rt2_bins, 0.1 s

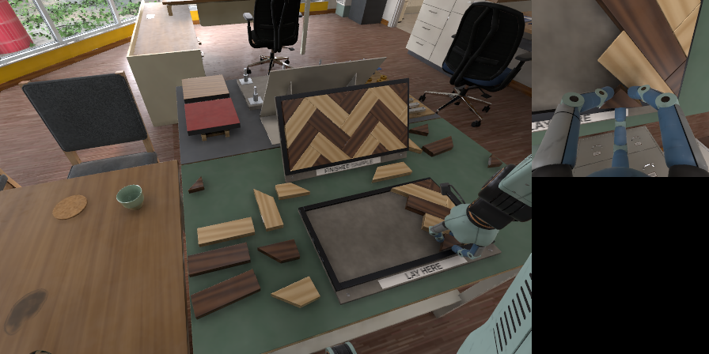R 236 -344 40, 14 -23 -96, -51 -85 13, 26, tips 0 -19 147, 18 11 147, -19 11 147. Base. Camera 57 188 601, 66 -19 -72, -27 -96 0

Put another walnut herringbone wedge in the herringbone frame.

0 128 127 127 128 128 128 236 128 128 128 128 128 128 128 128 128 128 128 128
